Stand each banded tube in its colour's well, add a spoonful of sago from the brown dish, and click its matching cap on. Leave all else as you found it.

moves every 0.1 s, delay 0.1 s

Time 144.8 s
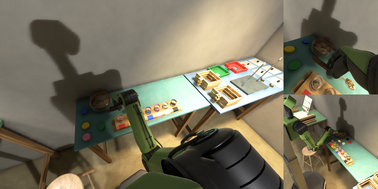C549 R466645349489599498453496588011t515533624i524559625m508558626r490537559e516636275 E470549

R542502495501512499500
R534504497500510499500
R523505498500507499500
R513503500500504499500
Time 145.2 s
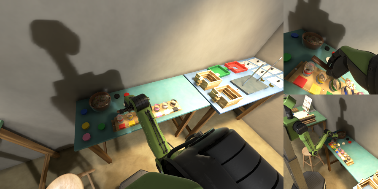C549 R479646347489599500466496594011t515533624i524559625m508558626r490537559e526638273 E470549

R505501500
R501500500
hold
hold
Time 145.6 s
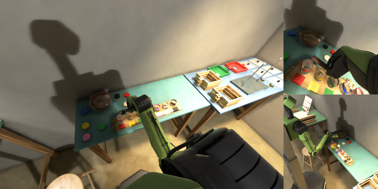C549 R481646347490599501468496595011t515533624i524559625m508558626r490537559e530638272 E470549

hold
R500498506499505503500
R500496511499510506500
R500495514499511507500
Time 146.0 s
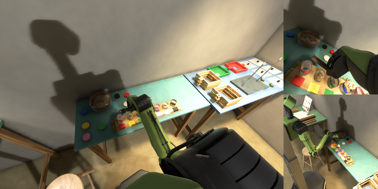C549 R481646349487599500473496596011t515533624i524559625m508558626r490537559e530638273 E470549

R501495513499511507500
R502495513499512507500
R503495513499512507500
R504495513500512508500
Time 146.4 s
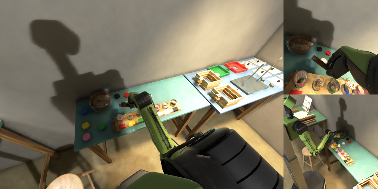C549 R481644354477597502490496599011t515533624i524559625m508558626r490537559e532637277 E470549

R505495512501512508500
R506495511501512508500
R507494510501512509500
R508493509501512510500
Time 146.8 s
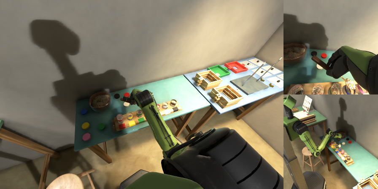C549 R483642359466594507507495600011t515533624i524559625m508558626r490537559e535636280 E470549

R509493508502512510500
R510493507503511510500
R511493506503511511500
R512493505504510512500
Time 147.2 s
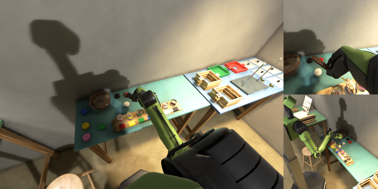C549 R486639363454587517525495597011t515533624i524559625m508558626r490537559e541636280 E470549

R512493503505509512500
R513493501505508512500
R513493500505507513500
R513493498506505513500
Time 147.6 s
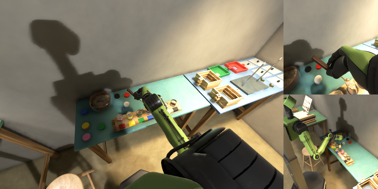C549 R491635365442576529538494592011t515533624i524559625m508558626r490537559e551635278 E470549

R513493496506503513500
R512493495506501513500
R511494494506498513500
R511495493506495513500
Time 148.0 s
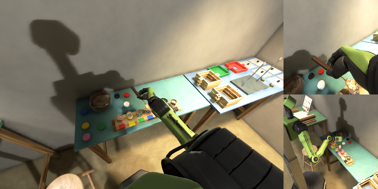C549 R496632363430561537542494590011t515533624i524559625m508558626r490537559e566631274 E470549

R511495493505492513500
R511496492504488512500
R510496492504484512500
R510496494502482513500
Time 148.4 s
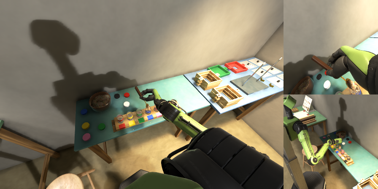C549 R500629360416544530531494595011t515533624i524559625m508558626r490537559e586619273 E470549

R511497497499481513500
R512498500498483514500
R514499503498486516500
R516498500501486517500
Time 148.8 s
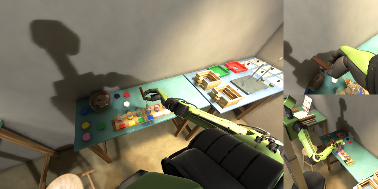C549 R504628358404526506506499600011t515533624i524559625m508558626r490537559e599602280 E470549

R518498495504485517500
R520500496502489519500
R522502501499493521500
R521504504497496522500
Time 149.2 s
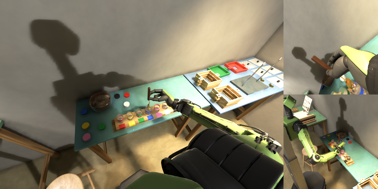C549 R512627357401500489489496599011t515533624i524559625m508558626r490537559e598603280 E470549

R518505504497498520500
R510503502498499512500
R503501500
R500500499500500501500
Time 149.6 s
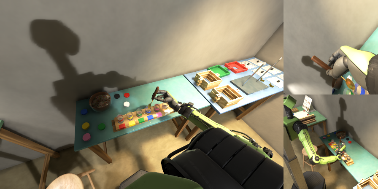C549 R519628358403477487487497599011t515533624i524559625m508558626r490537559e592612279 E470549

hold
hold
hold
hold
R498491502500498500500
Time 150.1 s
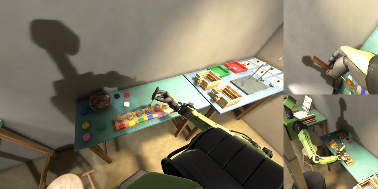C549 R519628358404477487487497599011t515533624i524559625m508558626r490537559e591612279 E470549

R495484503500497499500
R484485503501501497500
R472491503501507495500
R459494504501514493500
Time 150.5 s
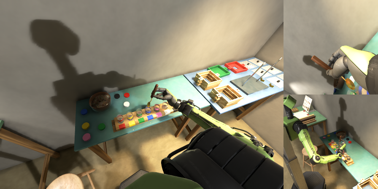C549 R516623359403479485486497599011t515533624i524559625m508558626r490537559e593610280 E470549

R452495505500519491500
R450496505500523490500
R451497506499524490500
R448498509498523490500
